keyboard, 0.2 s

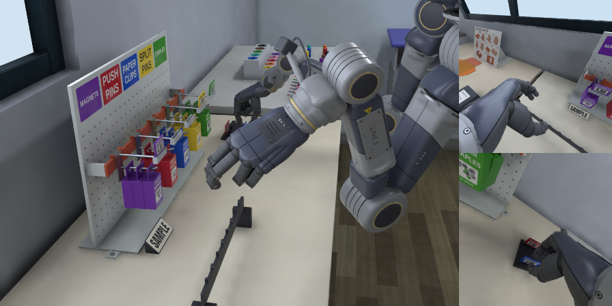R 32 546 1457, -9 100 4, -92 -10 38, 4, tips 15 33 124, 16 60 126, 6 44 74, -10 41 66, -21 39 60. L -5 356 740, -36 82 44, 78 0 63, 59, tips 15 -10 124, 24 -84 125, 6 -84 126, -10 -40 66, -22 -39 59. Base. Camera 1388, -1 40 92, 100 3 0

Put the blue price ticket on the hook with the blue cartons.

R> f1 x3 thumb 0 2 0 index 0 -3 0 L> x1
